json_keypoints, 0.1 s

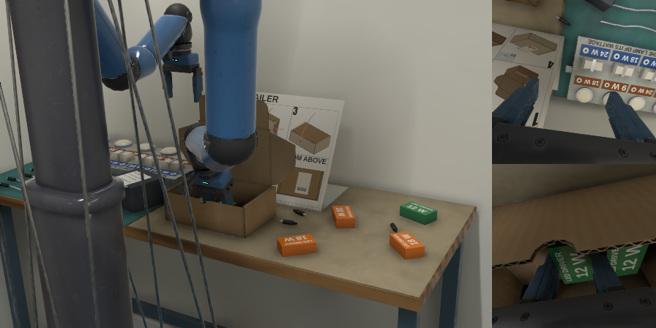R 399 43 26, 35 1 -94, -1 100 0, 44. L 597 288 257, 0 0 -100, 0 100 0, 94. Base. Camera -847 -801 670, 81 49 -33, 51 -86 -3
{"right": {"points": [357.7, 42.2, 139.1, 399.4, 10.8, 26.4, 398.8, 75.0, 26.6]}, "left": {"points": [596.7, 287.6, 376.7, 596.7, 344.6, 256.7, 596.7, 230.6, 256.7]}, "base": [0.0, 0.0, 0.000]}

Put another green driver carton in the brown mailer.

{"right": {"points": [358.0, 42.0, 137.9, 399.6, 3.3, 25.0, 398.9, 82.5, 25.4]}, "left": {"points": [597.0, 287.7, 376.6, 597.0, 344.7, 256.6, 597.0, 230.7, 256.6]}}
